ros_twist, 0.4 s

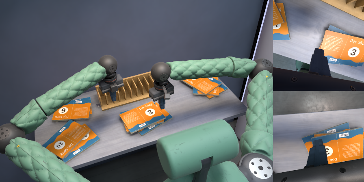R 567 -91 163, -3 -1 -100, -15 99 0, 0. L 687 122 192, 1 1 -100, 15 -99 0, 0. Base. Camera -277 253 1067, 73 -19 -66, -32 -95 -8

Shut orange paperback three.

right_twist: {linear: {x: -0.010, y: 0.165, z: -0.129}, angular: {x: -0.02, y: 0.06, z: 0.00}}
right_gripper: {position: 0.000}
left_twist: {linear: {x: 0.115, y: -0.166, z: -0.138}, angular: {x: 0.00, y: -0.06, z: -0.02}}
left_gripper: {position: 0.001}
cmd_vel: {linear: {x: 0.000, y: 0.000}, angular: {z: -0.003}}
